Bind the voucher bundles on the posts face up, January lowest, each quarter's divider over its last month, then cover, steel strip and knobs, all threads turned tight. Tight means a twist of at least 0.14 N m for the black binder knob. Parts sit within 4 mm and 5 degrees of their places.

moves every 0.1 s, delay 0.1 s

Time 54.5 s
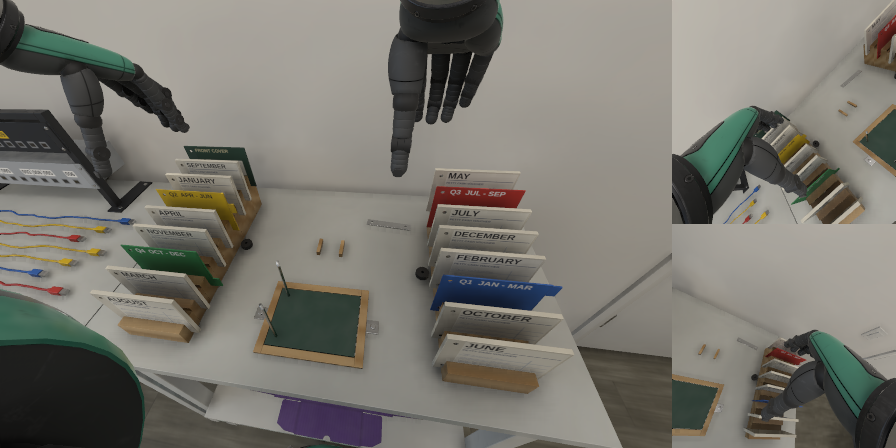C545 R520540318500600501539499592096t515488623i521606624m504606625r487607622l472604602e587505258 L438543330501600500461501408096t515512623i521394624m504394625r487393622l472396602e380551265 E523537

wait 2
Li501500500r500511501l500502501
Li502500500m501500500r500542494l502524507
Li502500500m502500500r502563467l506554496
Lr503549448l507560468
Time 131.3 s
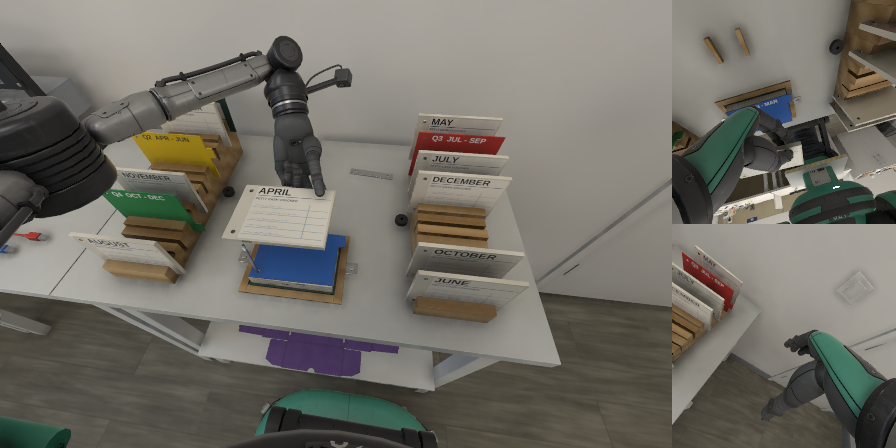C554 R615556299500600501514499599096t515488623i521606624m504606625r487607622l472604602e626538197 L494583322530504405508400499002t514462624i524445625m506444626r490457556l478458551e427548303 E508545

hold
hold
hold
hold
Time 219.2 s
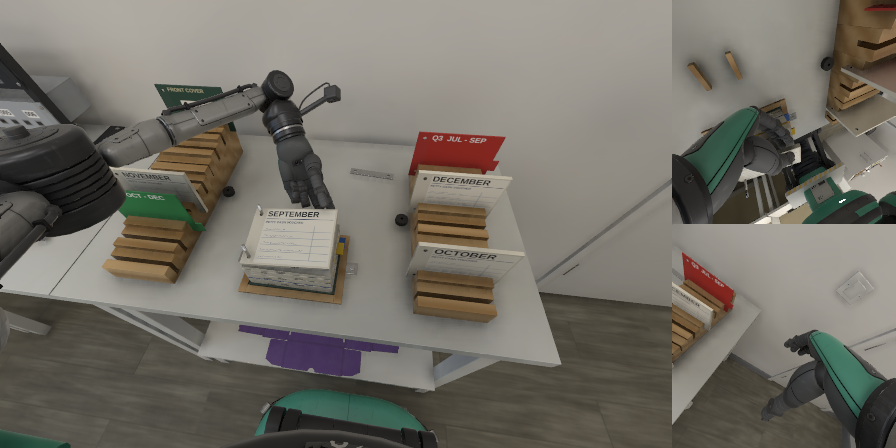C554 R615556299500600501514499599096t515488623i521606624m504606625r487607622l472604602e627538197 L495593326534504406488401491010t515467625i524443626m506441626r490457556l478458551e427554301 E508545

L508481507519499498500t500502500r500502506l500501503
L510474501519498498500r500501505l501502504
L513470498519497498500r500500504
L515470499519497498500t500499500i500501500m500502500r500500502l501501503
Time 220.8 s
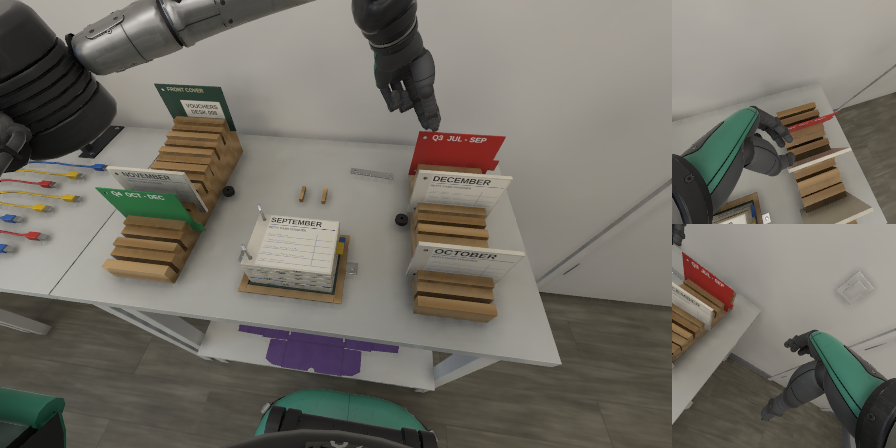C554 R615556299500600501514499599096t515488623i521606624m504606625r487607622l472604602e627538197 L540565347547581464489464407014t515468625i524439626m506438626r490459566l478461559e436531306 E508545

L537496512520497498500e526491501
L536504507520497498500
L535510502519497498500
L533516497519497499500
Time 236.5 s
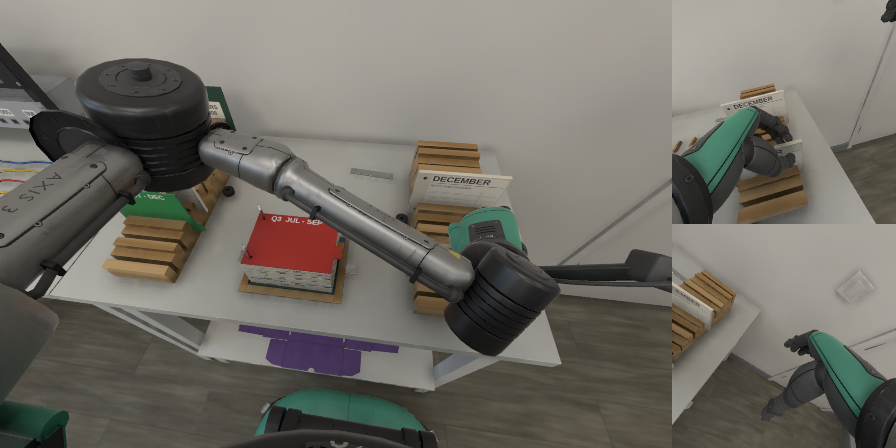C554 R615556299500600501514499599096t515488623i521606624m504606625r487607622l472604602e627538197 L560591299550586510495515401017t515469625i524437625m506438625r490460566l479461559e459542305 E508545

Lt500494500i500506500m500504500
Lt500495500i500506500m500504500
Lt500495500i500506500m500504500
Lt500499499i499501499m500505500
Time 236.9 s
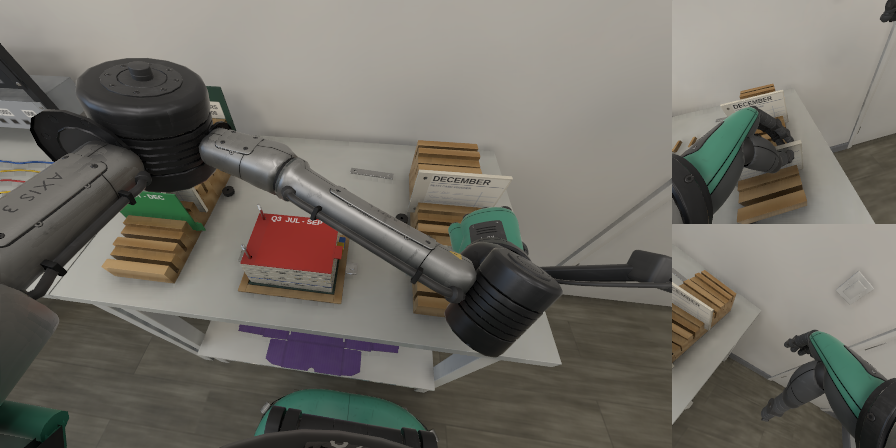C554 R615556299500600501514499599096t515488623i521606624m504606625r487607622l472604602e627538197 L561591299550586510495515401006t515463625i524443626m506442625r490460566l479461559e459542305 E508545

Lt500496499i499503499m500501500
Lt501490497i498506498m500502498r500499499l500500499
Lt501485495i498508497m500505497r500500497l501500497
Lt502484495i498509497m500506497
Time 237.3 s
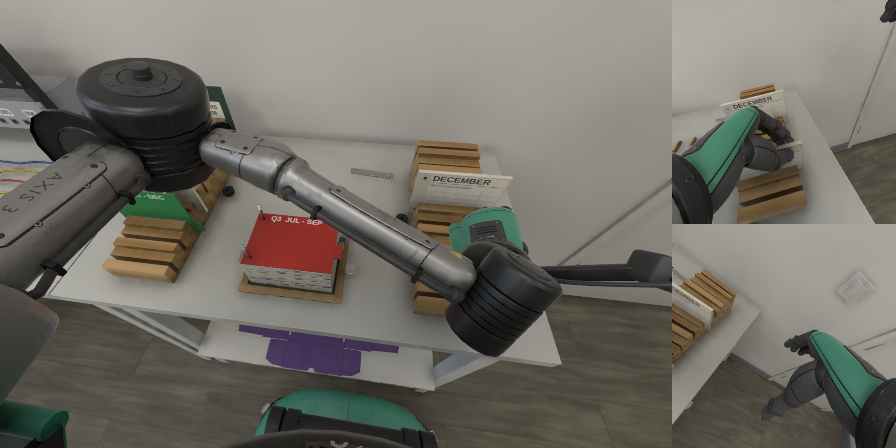C554 R615556299500600501514499599096t515488623i521606624m504606625r487607622l472604602e626538197 L561591299550586510495515401003t515462625i524444626m506443625r490460565l479461559e459541305 E508545

Lr500500497l501499497
L499500500t502486495m499506497r500500497
Lr500500497l500500498
Lr500500497l500500498
hold
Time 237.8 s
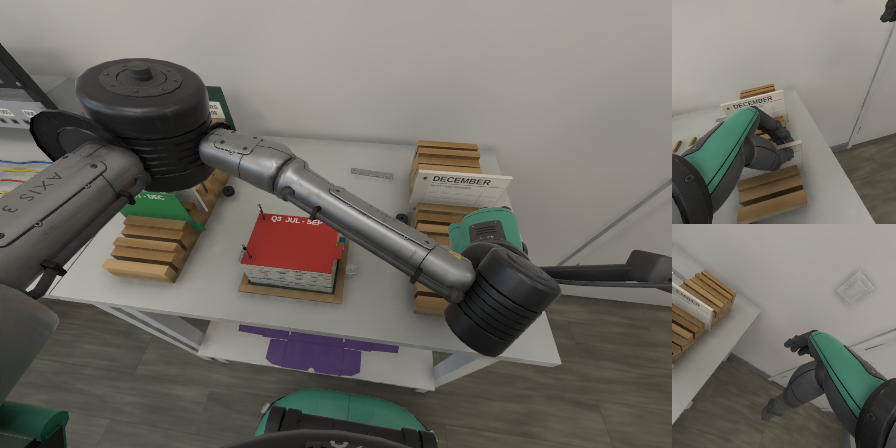C554 R615556299500600501514499599096t515488623i521606624m504606625r487607622l472604602e627538197 L560591299550586510495515401002t515461625i524444626m506444625r490460561l479460555e459542305 E508545

Lt501486495r500499497l500499498
L500498500
L500487500
L500473500r499499499l500499499
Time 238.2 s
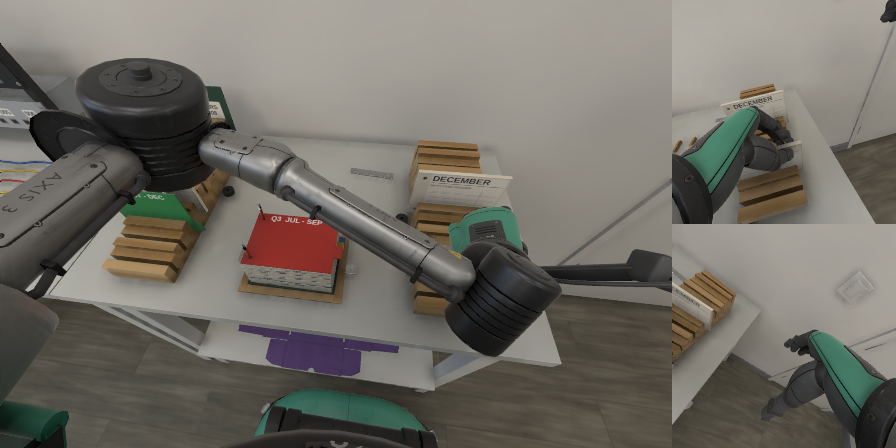C554 R615556299500600501514499599096t515488623i521606624m504606625r487607622l472604602e627538197 L560590299550586510495514401002t515461625i524444626m506444625r490459557l479459552e459542305 E508545

L500466501496500501500e496484501
L499466502490500502500e493485501
L498469504485500502500r500498499e489489502
L495473505483500503500
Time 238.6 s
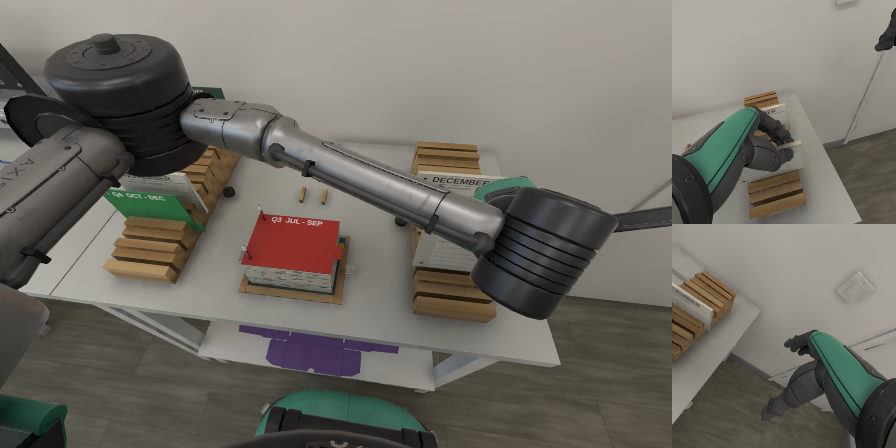C554 R615556299500600501514499599096t515488623i521606624m504606625r487607622l472604602e626538197 L560577299549587502495505400002t514461625i524445626m506443625r490458557l478458551e458537306 E508545

L489479507482500503500
L483484509481500503500
L476491510481501503500
L472495512481501503500
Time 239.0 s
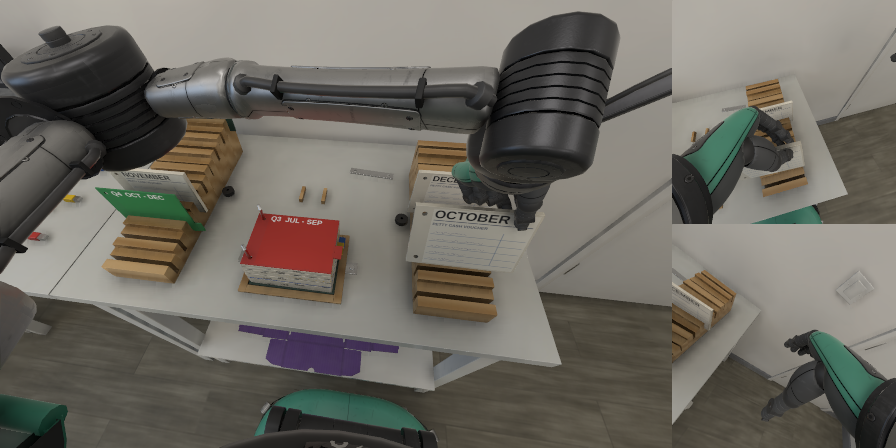C554 R615556299500600501514499599096t515488623i521606624m504606625r487607622l472604602e626538197 L555569301546586479495478402002t514461625i524445626m506443625r490457556l478458551e451536306 E508545

L469498514481500503500
L468499514481500503500
L467500514481501503500e473506496
L467500514481501504500
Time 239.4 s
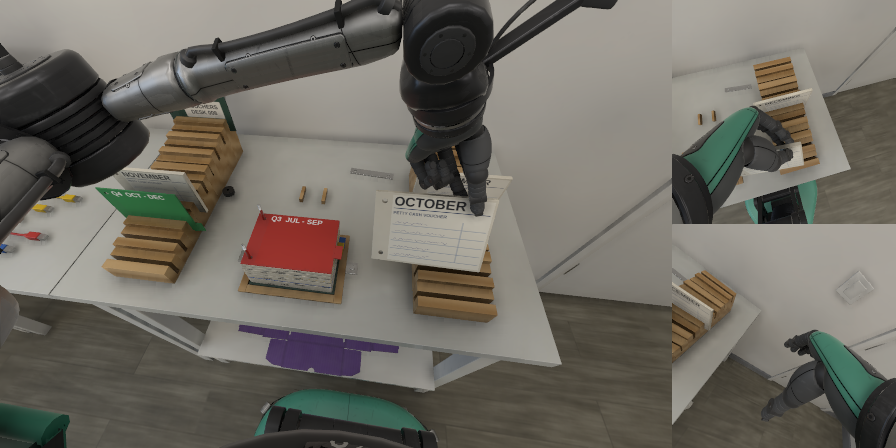C554 R615556299500600501514499599096t515488623i521606624m504606625r487607622l472604602e627538196 L542568305543579456496453412002t514461624i523446626m506443625r490457556l478458551e439540306 E508545

L468501514481500504500
L468502513481500504500
L469504513481501503500t504486495i499506497m499508496
L469506513481501503500
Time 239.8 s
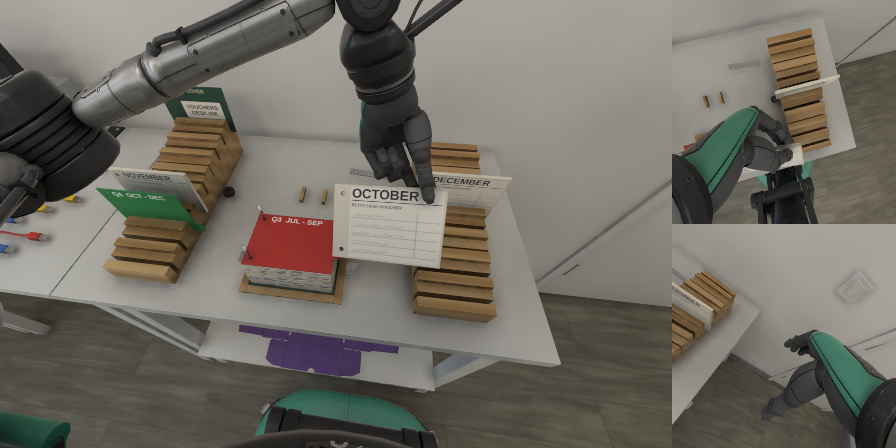C554 R615556299500600501514499599096t515488623i521606624m504606625r487607622l472604602e627538197 L528568311539566435498431428002t513461624i523446626m506442625r490457556l478458551e430543304 E508545

L470509512481501503500
L471510511481500504500
L472513511481500504500
L473514511481501504500
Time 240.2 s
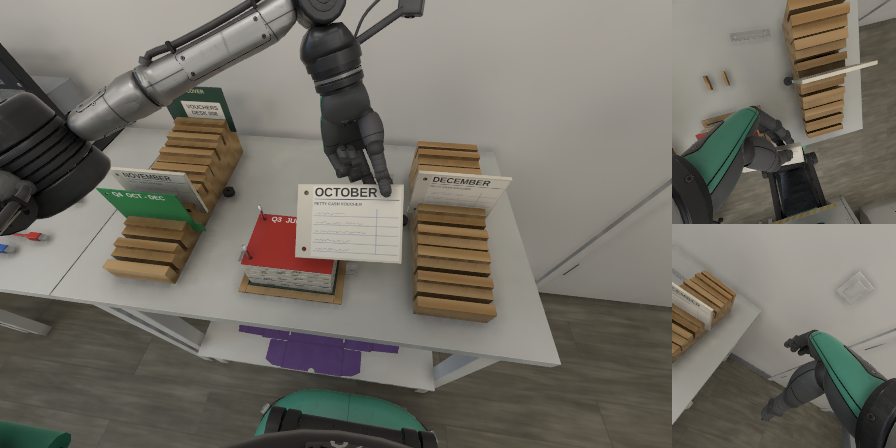C554 R615556299500600501514499599096t515488623i521606624m504606625r487607622l472604602e627538197 L515571315536547419501413450002t514462625i524446625m506443625r490457556l478458551e425547302 E508545

L473516511481501503500
L474516510481501503500
L474518510481501504500e501500500
L474517509482501504500e502494503
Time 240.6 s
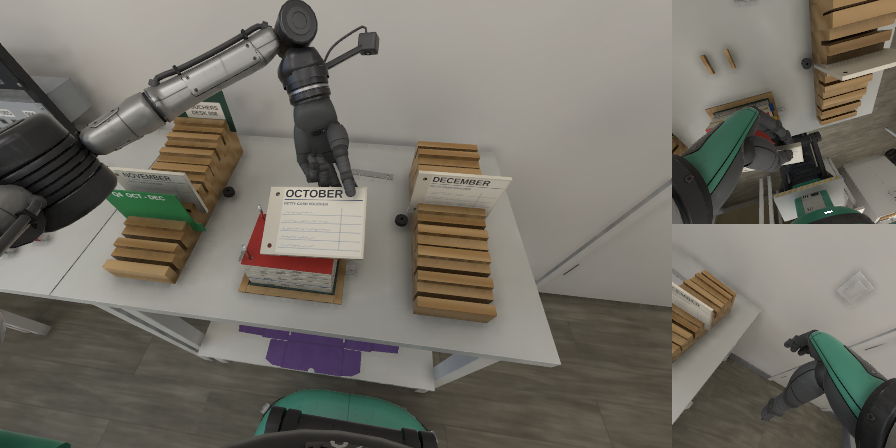C554 R615556299500600501514499599096t515488623i521606624m504606625r487607622l472604602e627538197 L504577319533524409504403476002t514462625i524446625m506443625r490457556l478458551e425552301 E508545

L476515509484500503500e503494503
L481512507487500502500e505497502
L489506504492500502500e505497502
hold
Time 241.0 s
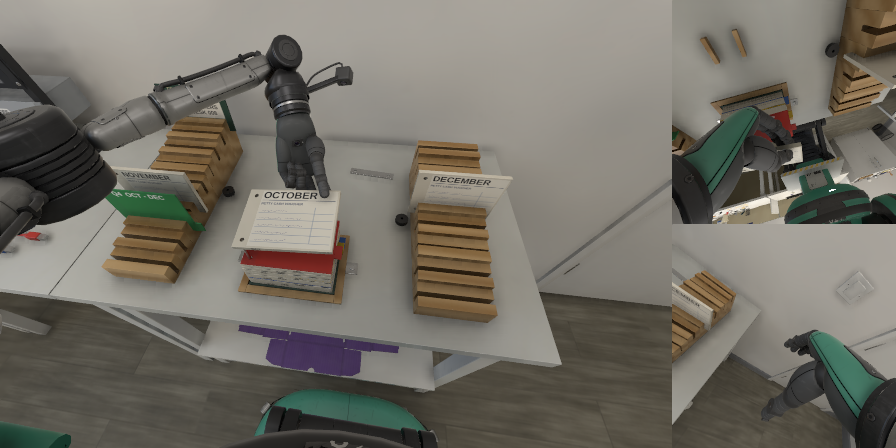C554 R615556299500600501514499599096t515488623i521606624m504606625r487607622l472604602e627538196 L495582322533505406507400497002t514462625i524446625m506443625r490457556l478458551e426550302 E508545

Lt505485494i499505498
hold
hold
hold
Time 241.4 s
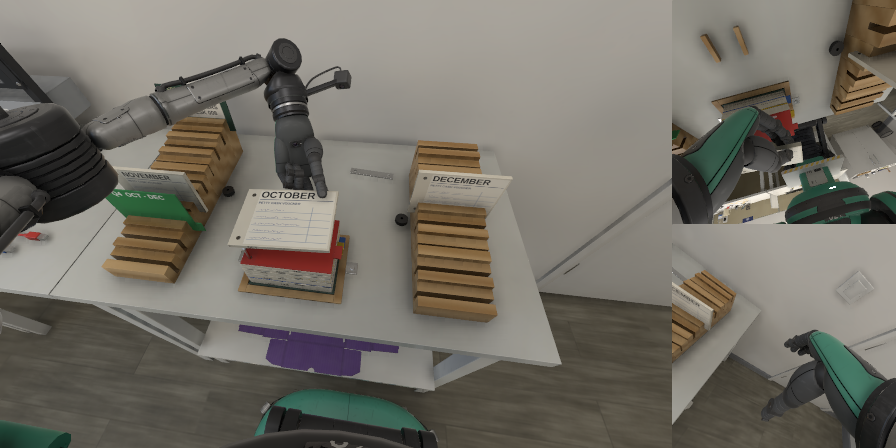C554 R615556299500600501514499599096t515488623i521606624m504606625r487607622l472604602e627538197 L495583322533504406508400498002t514462624i524446625m506443625r490457556l478458551e426549302 E508545

L500506500497500502500
L500512500494500504500e512503503
L500513500494500503500e510500503
L499509501e505498502
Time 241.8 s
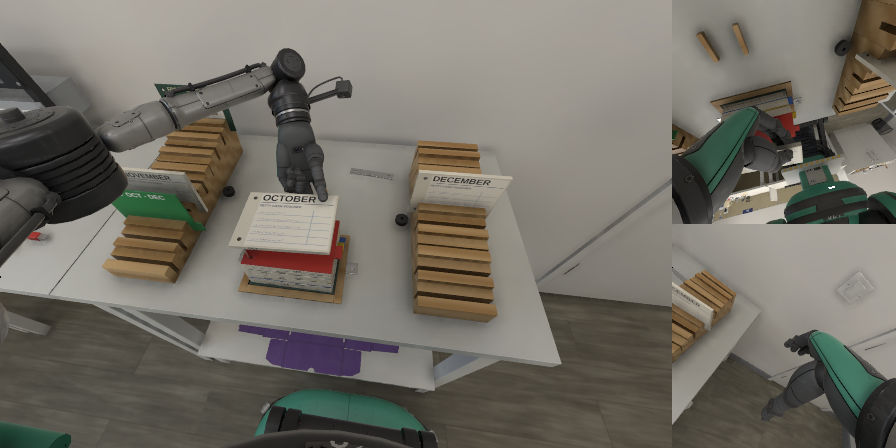C554 R615556299500600501514499599096t515488623i521606624m504606625r487607622l472604602e627538197 L495586322532500405511401504002t514462624i524446625m506443625r490457556l478458551e429550303 E508545

L499508500
L500507499501499500500
L500507499
L499506500500499498500
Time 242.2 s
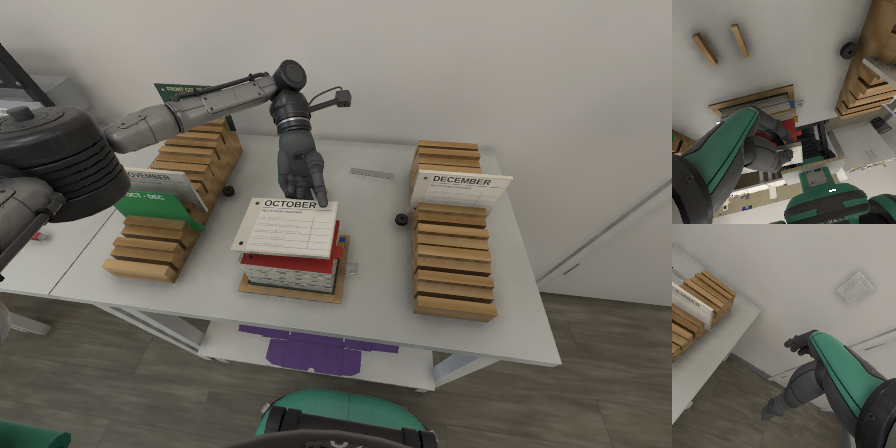C554 R615556299500600501514499599096t515488623i521606624m504606625r487607622l472604602e627538197 L495589322533500406511401504002t514462624i524446625m505443625r490457556l478458551e430550303 E508545

L499504500499499495500
L499502500499499493500
L500500500499501495500
L500500500499502497500
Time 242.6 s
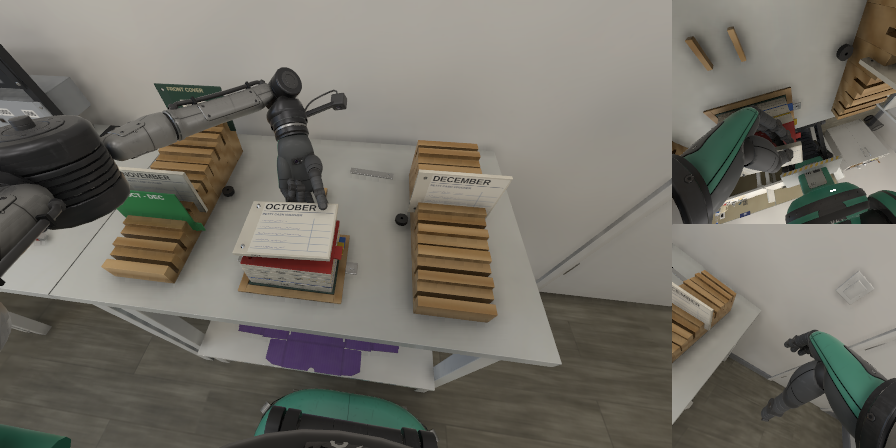C554 R615556299500600501514499599096t515488623i521606624m504606625r487607622l472604602e627538196 L494590322534496406504400505002t515462624i524445625m505443625r490457556l478458551e429552302 E508545

L500500500500502499500
L500500500500502499500
hold
hold
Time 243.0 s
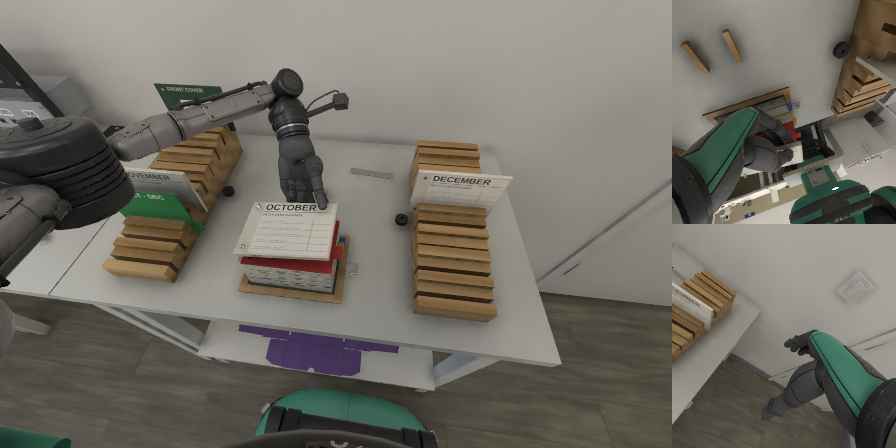C554 R615556299500600501514499599096t515488623i521606624m504606625r487607622l472604602e626538197 L494591322531495405502400505002t515462624i524445625m505443625r490457556l478458551e430552302 E508545

L500500500499500497500
L500500500499500493500
L500500499499500492500
L500500499499500494500
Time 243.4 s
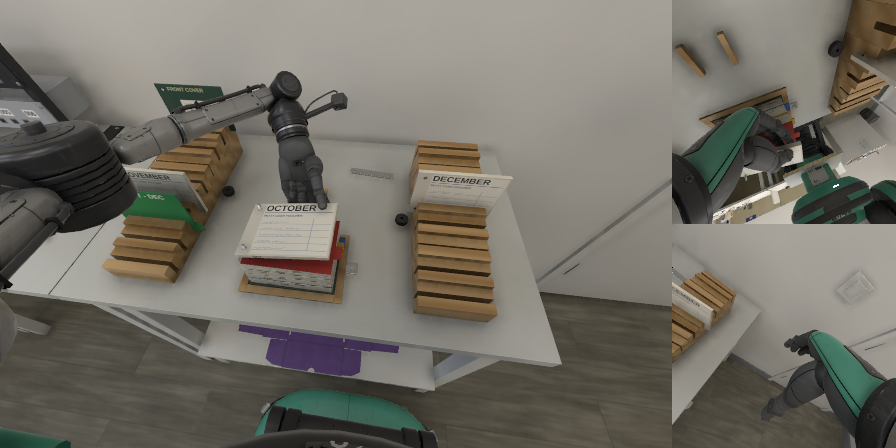C554 R615556299500600501514499599096t515488623i521606624m504606625r487607622l472604602e627538197 L494591323531493405496400506002t515462624i524445625m505443625r490457556l478458551e430554302 E508545

hold
hold
Lt503489496i499504499m500506497
L500500500t501496499i500501500m500502499
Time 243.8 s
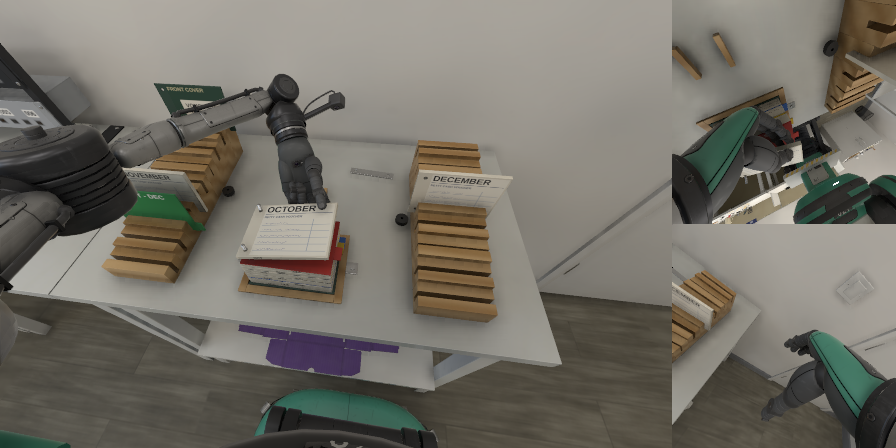C554 R615556299500600501514499599096t515488623i521606624m504606625r487607622l472604602e627538196 L494591322530491405492401507003t515462624i524446625m505443625r490457556l478458551e429554302 E508545

Lt500501500i500499500m500499500
Lt500501500i500499500m500498500
L500499500t500501500i500498500m500498500
Lt501501500i500497500m500497500
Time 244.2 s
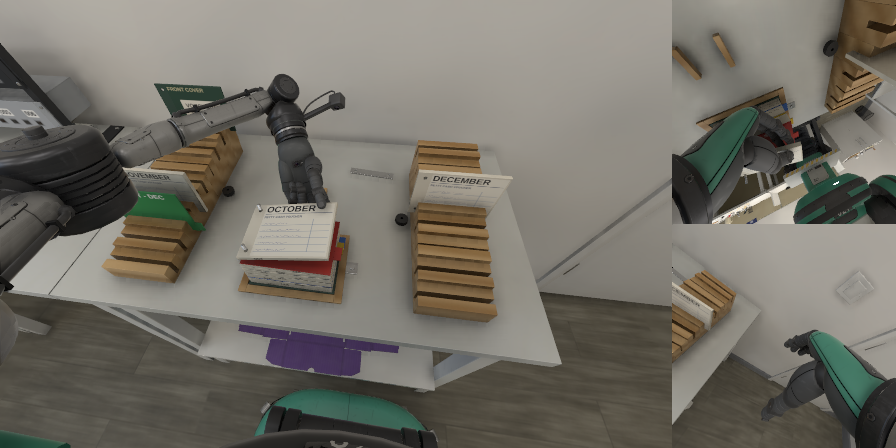C554 R615556299500600501514499599096t515488623i521606624m504606625r487607622l472604602e627538197 L494591323530491405492401507006t514464625i524444625m506443624r490457556l478458551e430555302 E508545

Lt501505500i500494500m500494501r500501501l500501501
Lm500492501r500500503l500500503
Li500496500m501491501r500501504l500501504
L500501500m501491501r500503505
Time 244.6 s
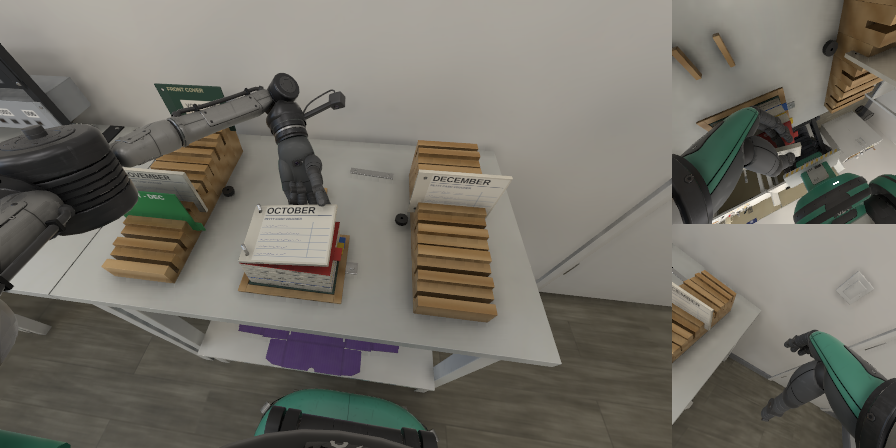C554 R615556299500600501514499599096t515488623i521606624m504606625r487607622l472604602e627538197 L494590323530491405492401507015t515468625i524439625m506440624r490457558l478459553e430554302 E508545

Lm501491502r500503504l501502504
Lr500502504
L500501501501500499500m501491502r500500502l501501503
L501500508507500498500r500500502
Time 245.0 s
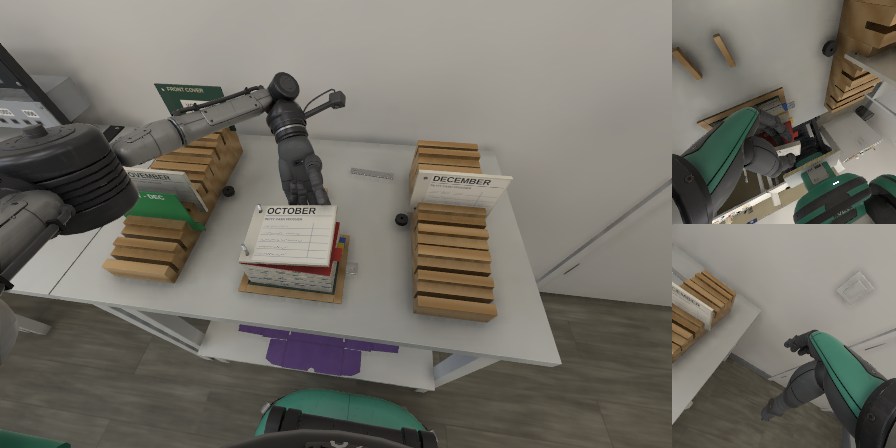C554 R615556299500600501514499599096t515488623i521606624m504606625r487607622l472604602e627538197 L494590323530491405492401507017t515469625i524437625m506438624r490461564l479461558e430554302 E508545

L502498514514500498500m500491502
L501494516518499497500m500494502r500499501l500500501
L498490514519499497500m499503500r500499501
L493484509519498498500m500507499e475481496
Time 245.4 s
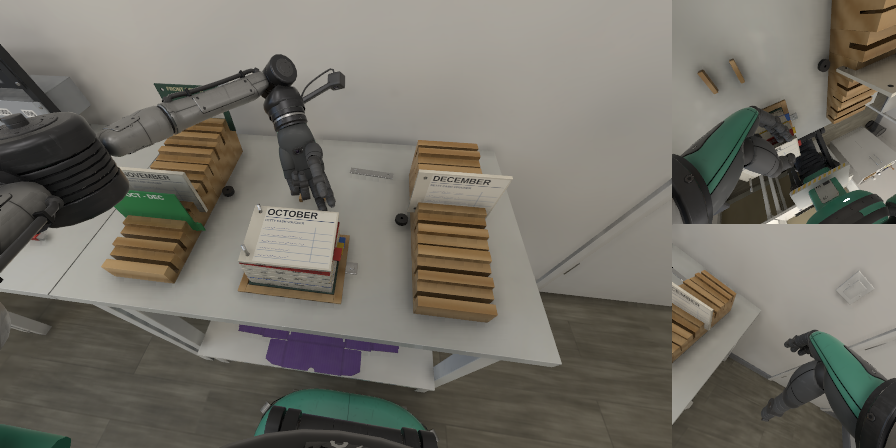C554 R615556299500600501514499599096t515488623i521606624m504606625r487607622l472604602e626538196 L495589328531509405488402487022t515469625i524437625m507428627r490460565l479461559e428551302 E508545

L489477504519498498500m500508499
L485474501519497498500
L483476501519497498500
L479478501519497498500
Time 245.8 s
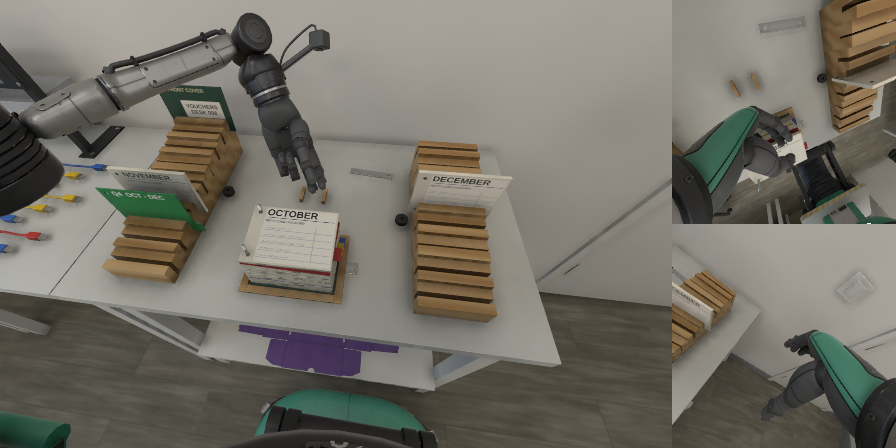C554 R615556299500600501514499599096t515488623i521606624m504606625r487607622l472604602e627538197 L490581330534534412487409460018t515469625i524437625m507437626r490460566l479461560e416544299 E508545

L476481502519498498500
L470485502519498498500
L466488502519498498500
L463491502519497498500
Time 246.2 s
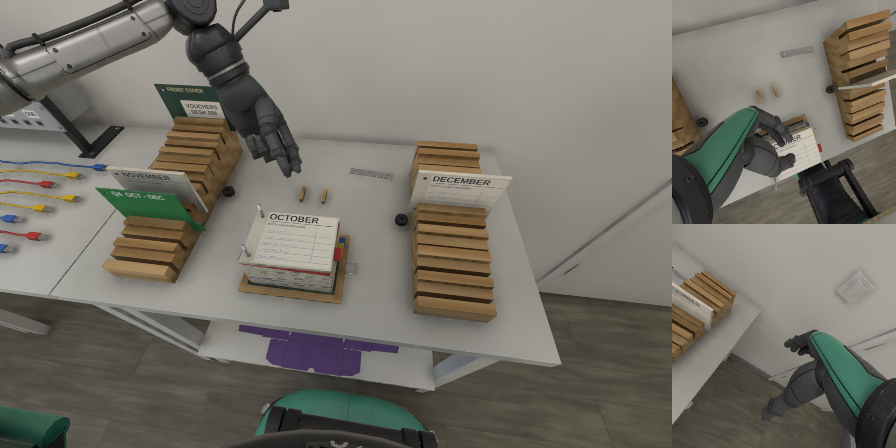C554 R615556299500600501514499599096t515488623i521606624m504606625r487607622l472604602e626538197 L479575332538556427487425436017t515469625i524437625m507437625r490460566l479461560e401540290 E508545

L462492502519497498500
L461493502519498498500
L461493502519498498500
L461493502519498498500
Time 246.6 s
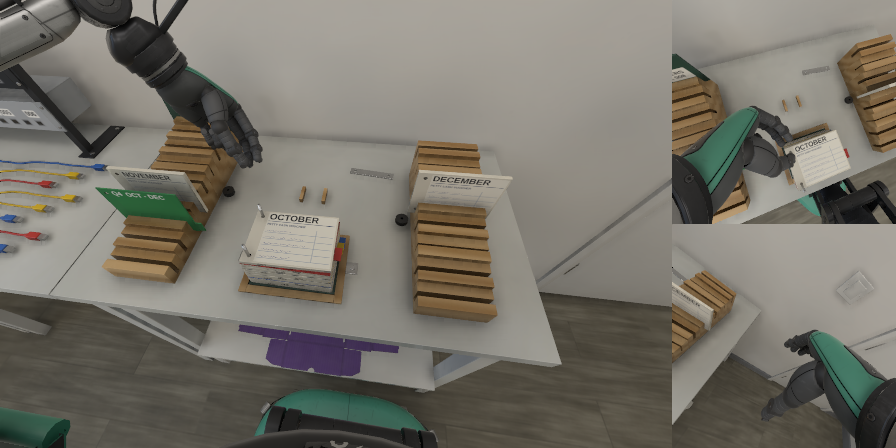C554 R615556299500600501514499599096t515488623i521606624m504606625r487607622l472604602e627538197 L463572333542573447488446417017t515469625i524437625m507437625r490460566l479461560e387538276 E508545

L461493501518497498500
L462494501519497498500
L463496501519498498500
L464501501519498498500
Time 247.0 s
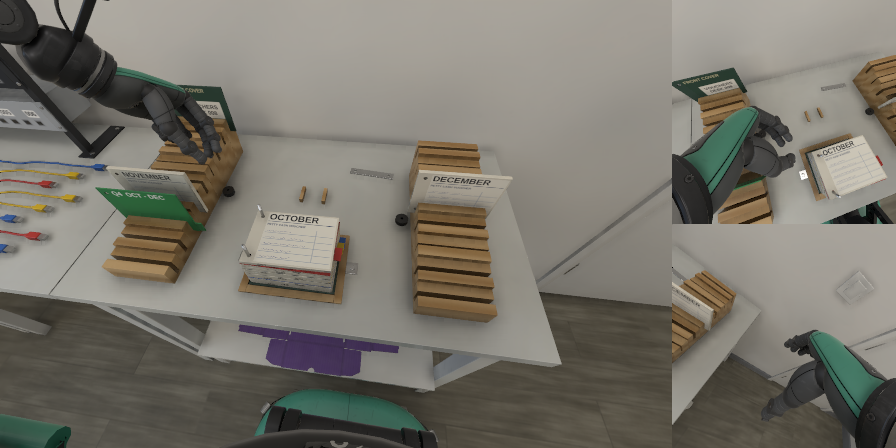C554 R615556299500600501514499599096t515488623i521606624m504606625r487607622l472604602e627538197 L447570335546584471491472405017t515469625i524437625m507437625r490460566l479461560e378535257 E508545

L466506502519497497500
L469512501519497497500e495495459
L472517501518498498500
L476517501517498498500
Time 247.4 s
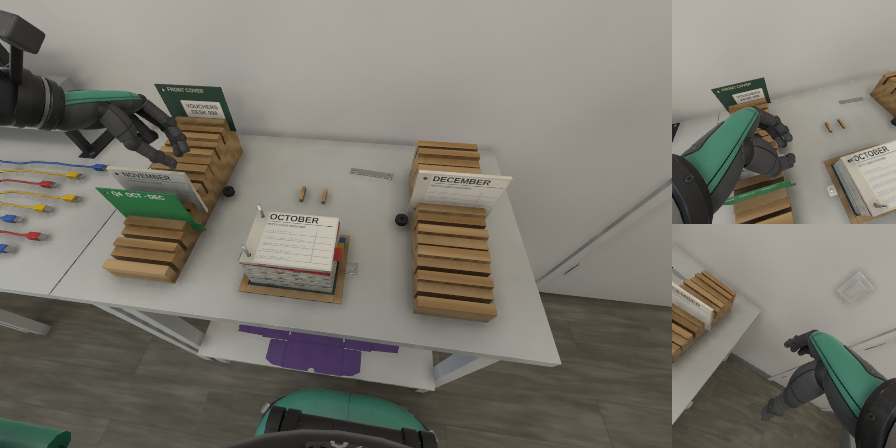C554 R615556299500600501514499599096t515488623i521606624m504606625r487607622l472604602e627538197 L433574337549587496494499400017t515469625i524437625m507437625r490460566l479461560e374532239 E508545

L481516500514498498500
L489509500508498499500
L496503500503499500500
hold
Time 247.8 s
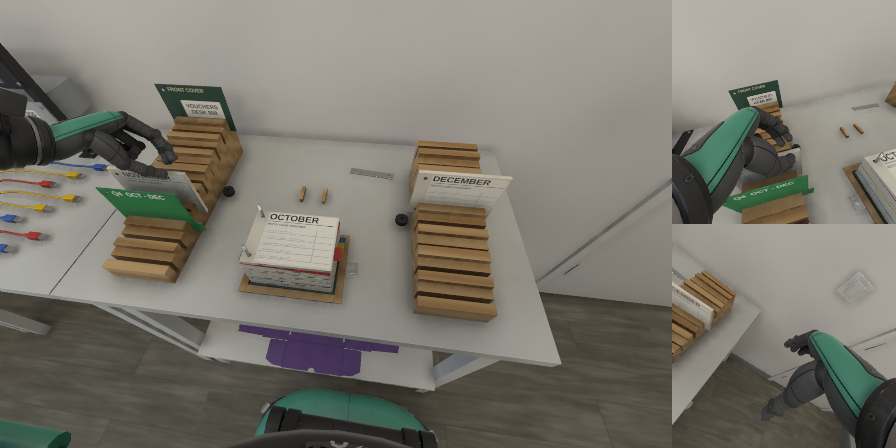C554 R615556299500600501514499599096t515488623i521606624m504606625r487607622l472604602e627538197 L427579337550586512496516401017t515469625i524437625m507437625r490460566l479461560e374531229 E508545

hold
hold
L499506501
L498513502501501500500
L498517502
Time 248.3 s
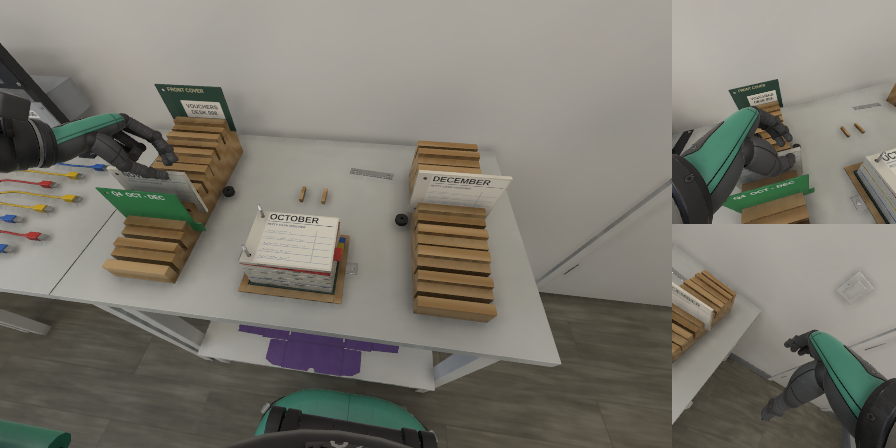C554 R615556299500600501514499599096t515488623i521606624m504606625r487607622l472604602e627538197 L426581338550586512496516401017t515469625i524437625m507437625r490460566l479461560e374531229 E508545

L499517500
L500511499
hold
hold
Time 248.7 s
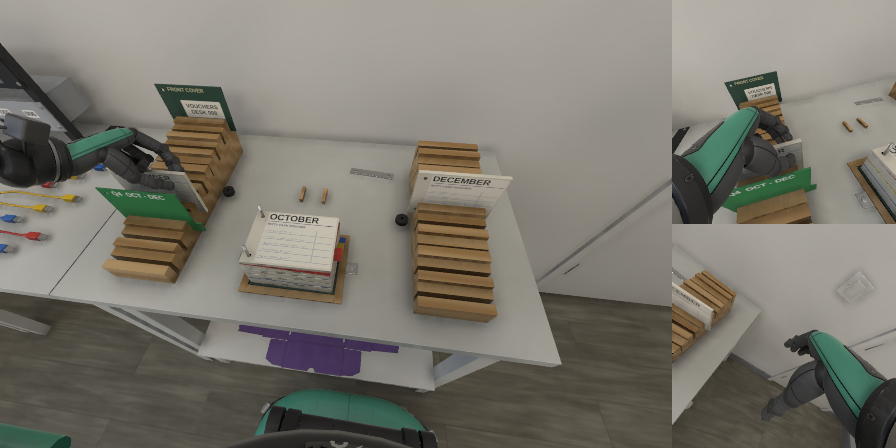C554 R615556299500600501514499599096t515488623i521606624m504606625r487607622l472604602e627538197 L426586338550586512496517401017t515469625i524437625m507437625r490460566l479461560e374532230 E508545

Lt500497500i499503500m500503500
Lt500495500i499505500m500505500
Lt500495500i500505500m500506500
Lt500495500i500505500m500506500
Lt500495500i500505500m500506500
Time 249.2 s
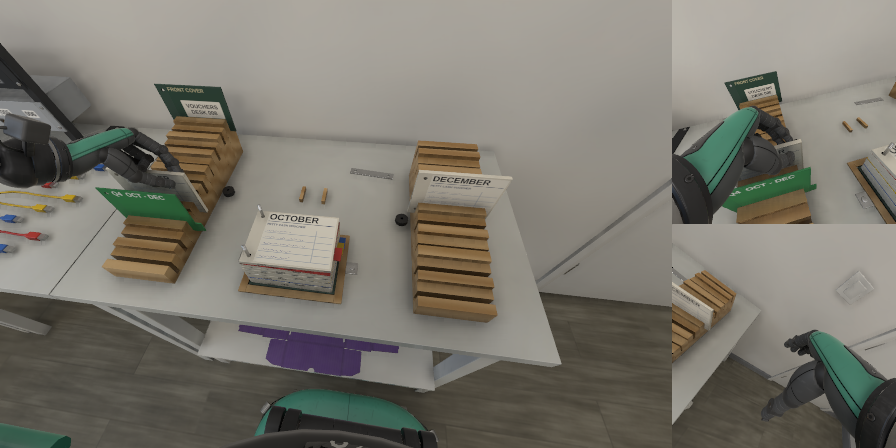C554 R615556299500600501514499599096t515488623i521606624m504606625r487607622l472604602e627538197 L426586338550586512496517401009t515465625i524441625m507442626r490460566l479461560e374532230 E508545

Lt500495500i500505500m500501500
Lt500496498i500502499m499503498
Lt501491496i499503498m499505497r500500498l500500498
L501500500t501486494i498506497m499508496r500500497l501500497
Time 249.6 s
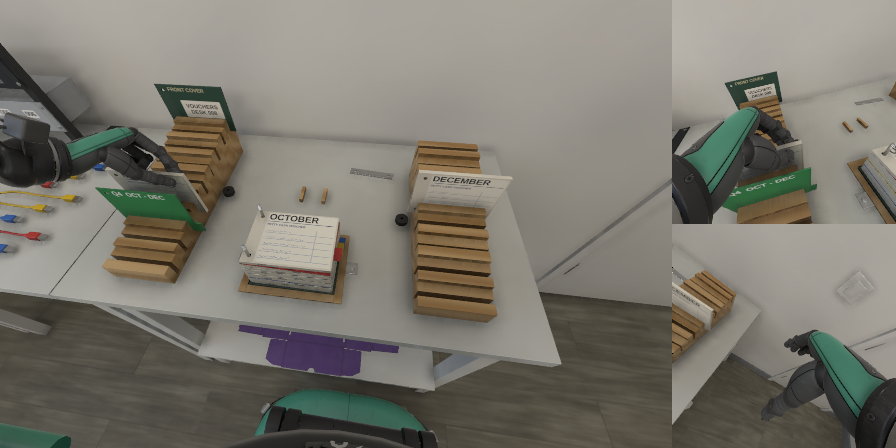C554 R615556299500600501514499599096t515488623i521606624m504606625r487607622l472604602e627538197 L426586338550586512496517401004t515463625i524444626m507444626r490460566l479461560e374532230 E508545

Lt501486495r500500497
Lr500500497l501499497
L500500500r500500497
Lr500500497l500500498
